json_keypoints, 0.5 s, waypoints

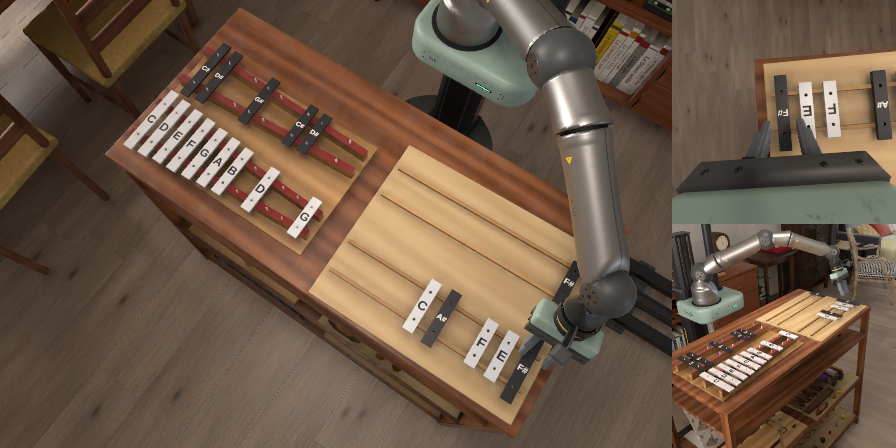R 623 495 934, 38 1 -92, 4 -100 0, 35. Base. Camera 904 278 1942, -26 -21 -94, -59 81 -2
{"arm": {"points": [577.2, 493.2, 1044.5, 622.2, 522.4, 933.7, 624.4, 467.4, 933.8]}, "base": [0.0, 0.0, 0.000]}

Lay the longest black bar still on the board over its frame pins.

{"arm": {"points": [599.6, 495.5, 996.9, 645.0, 525.2, 886.4, 647.3, 470.3, 886.3]}, "base": [0.0, -0.1, 0.000]}
